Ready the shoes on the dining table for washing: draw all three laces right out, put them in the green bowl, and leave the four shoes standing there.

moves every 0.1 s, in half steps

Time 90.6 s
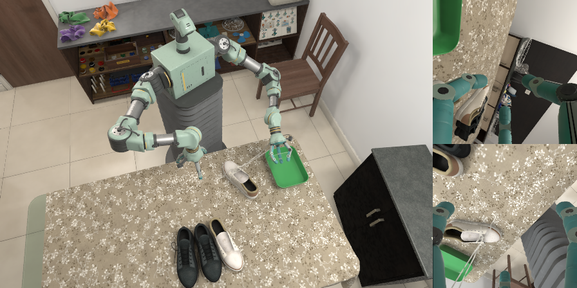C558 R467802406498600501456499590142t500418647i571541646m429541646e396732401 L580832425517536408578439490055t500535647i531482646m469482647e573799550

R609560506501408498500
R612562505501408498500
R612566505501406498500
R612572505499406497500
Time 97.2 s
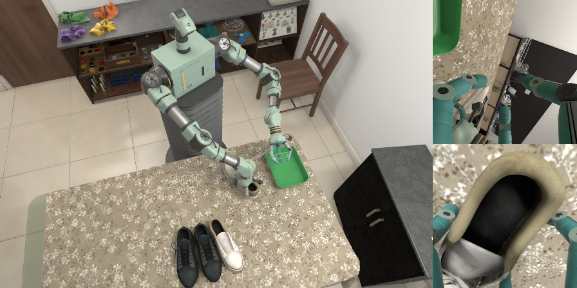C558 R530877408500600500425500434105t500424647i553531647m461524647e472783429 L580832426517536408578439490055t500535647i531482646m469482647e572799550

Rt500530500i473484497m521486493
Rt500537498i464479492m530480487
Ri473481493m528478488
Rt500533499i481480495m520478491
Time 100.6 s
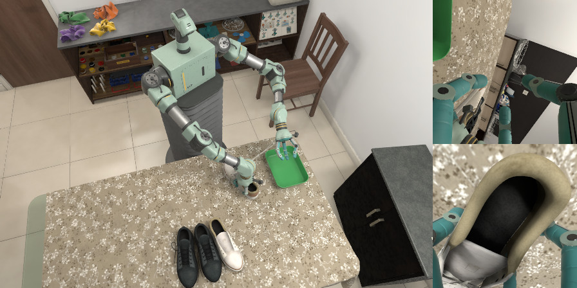C558 R530877408500600500425500434081t500433646i532528646m475526645e472783429 L588825427517536408578439490055t500535647i531482646m469482647e577791551

L508484502
L509484505
Ri486479495m515475491 L509484505
L509484505
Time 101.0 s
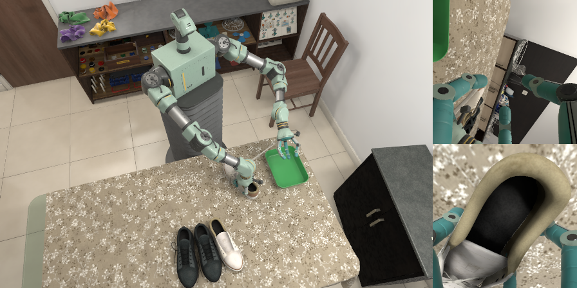C558 R530877408500600500425500434081t500433646i532527646m475526645e472783429 L590823428517536408578439490055t500535647i531482646m469482647e578789552

L508486502
L508486502
L508486502
L508484502
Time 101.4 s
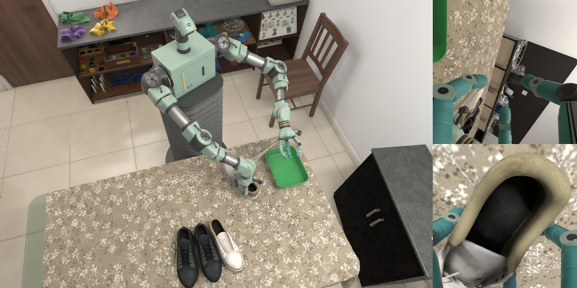C558 R530877408500600500425500434081t500433646i532527646m474526645e472783429 L591822428517536408578439490055t500535647i531482646m469482647e579787552

L510484503
L507486504
L505488504
L501492503
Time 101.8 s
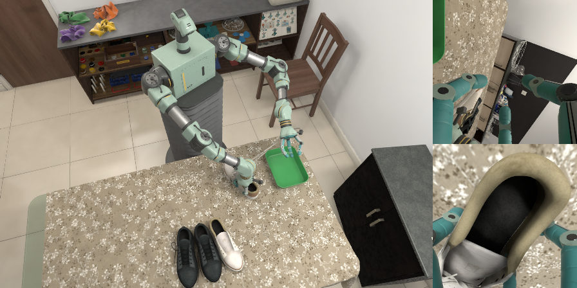C558 R530877408500600500425500434081t500433646i532527646m474526645e472783429 L593820428517536408578439490055t500535647i531482646m469482647e580785552

hold
hold
hold
hold
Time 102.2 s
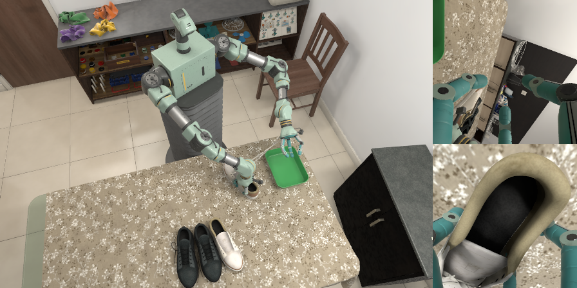C558 R530877408500600500425500434081t500433646i532527646m474526645e472783429 L593820428517536408578439490055t500535647i531482646m469482647e580785552

hold
L494496500
hold
hold
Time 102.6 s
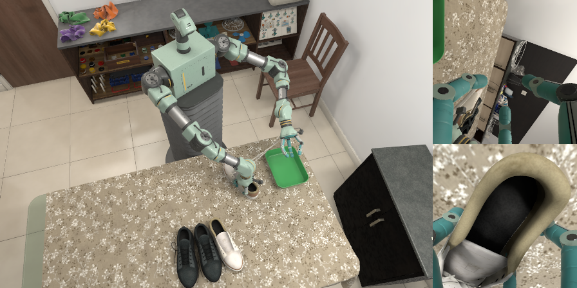C558 R530877408500600500425500434081t500433646i532527646m474526645e472783429 L593820428517536408578439490055t500535647i531482646m469482647e580785552

hold
hold
Ri487479495
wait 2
L496478501499500497500
L497458501497500497500
L499438502495500496500
